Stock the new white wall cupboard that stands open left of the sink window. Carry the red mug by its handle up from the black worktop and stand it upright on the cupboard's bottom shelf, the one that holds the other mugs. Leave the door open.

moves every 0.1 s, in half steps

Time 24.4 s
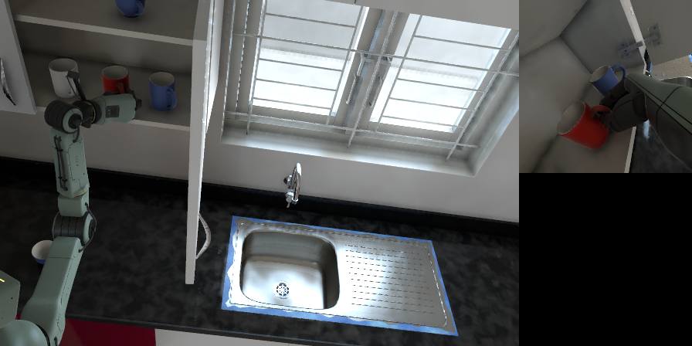C544 R418708534485539591599510512000t518551647i532565650m508572650r487550570e396770452

Rt501490501i500509500m500506500r500499503
Rt501483501i499512500m500509500r500499506
Rt502477501i499513500m500510500r500499507
Rt502476500i500512500m500511500r500499506
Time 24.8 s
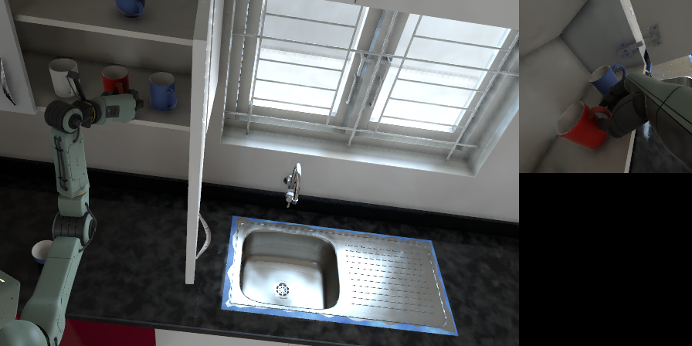C544 R418708534485539591599510512023t519536648i531577650m508581650r487549575e396770452

Rt502476499i500511499m500511499
Rt501489500i500508500m500508500r500500502
Rt499501501m500503500
Rt499507501r500500501
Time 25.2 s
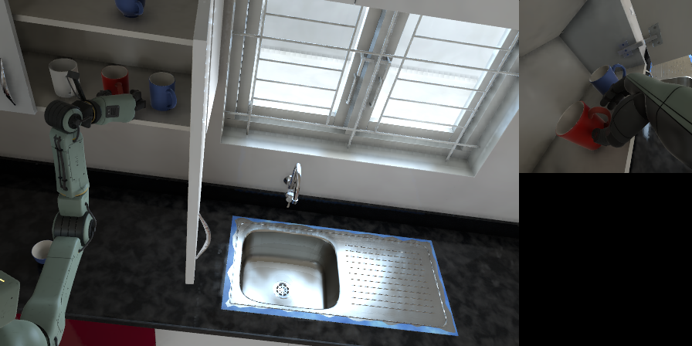C544 R418708534485539591599510512053t520517648i531588650m508592650r487548579e396770452

Ri500501500m500498500
Rm500498500
Rm500498500
Rt500501500
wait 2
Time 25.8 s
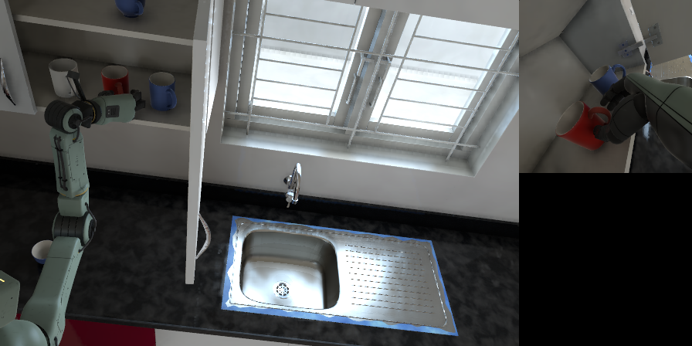C544 R418708534485539591599510512046t520523648i531589650m508589650r487548580e396770452

R503500486
R506500472
R509498455506500500500
R508500443514500499500
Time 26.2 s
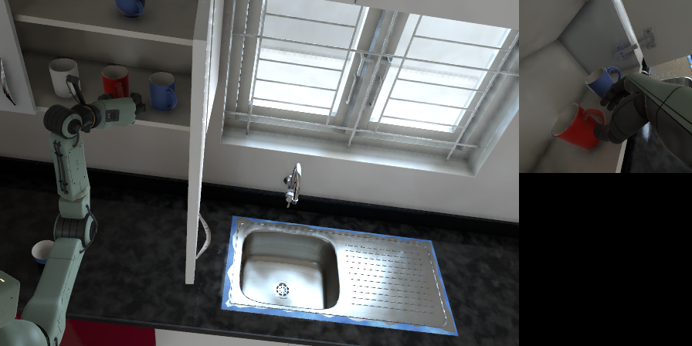C544 R419708528485537592599510512046t520523648i531589650m508589650r487548580e397772452

R503504432520500499500
R499506424526500498500
R491506420526498498500
R485506423524498498500
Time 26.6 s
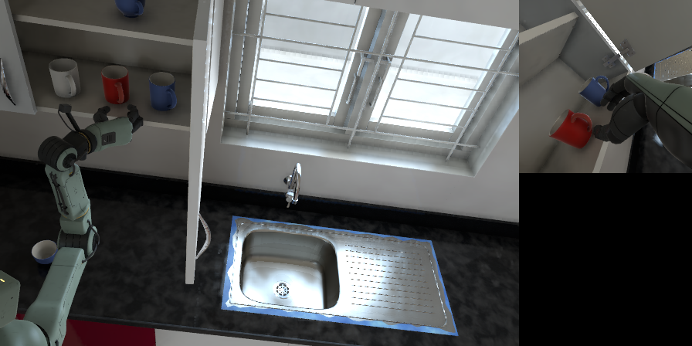C544 R419708512485520597599506514046t520524648i531589650m508589650r487548580e397785451

R481504433520500499500
R480504443516500499500
R481502457510500499500
R484502471506500500500
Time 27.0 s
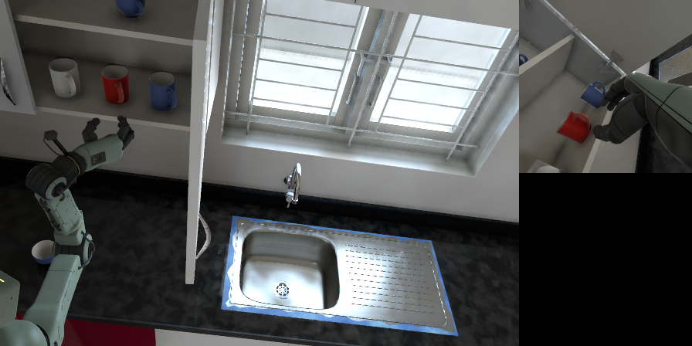C544 R415709499486507599599504514046t520524648i531589650m508589650r487548580e392793450

R493500484
hold
R500500500
hold
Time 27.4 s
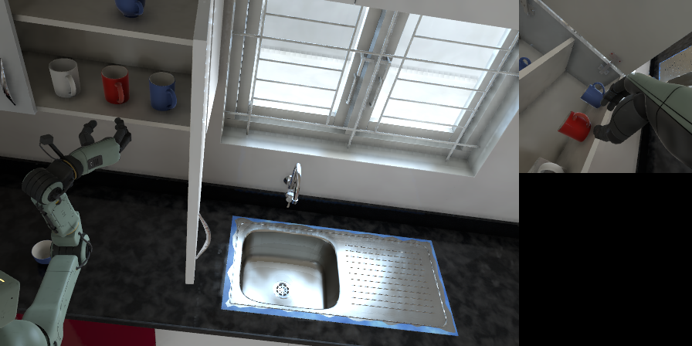C544 R414709497486506599599503514046t520524648i531589650m508589650r487548580e391793450

hold
hold
hold
hold
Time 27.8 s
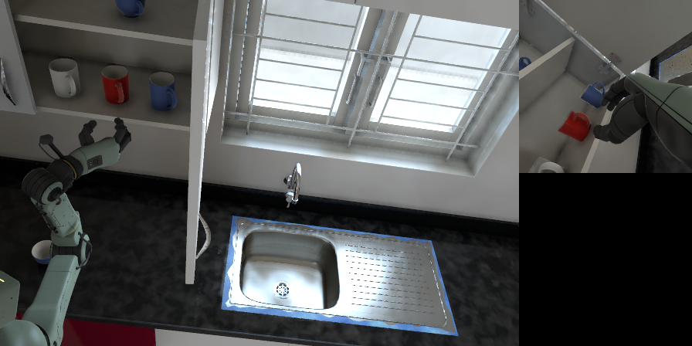C544 R414709497486506599599503514046t520524648i531589650m508589650r487548580e391793450

hold
hold
hold
hold
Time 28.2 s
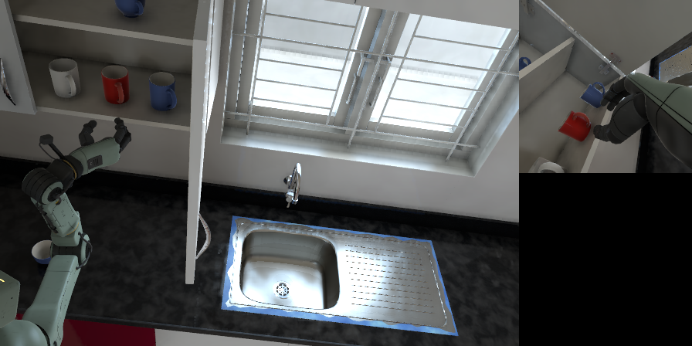C544 R414709497486506599599503514046t520524648i531589650m508589650r487548580e391793450

done
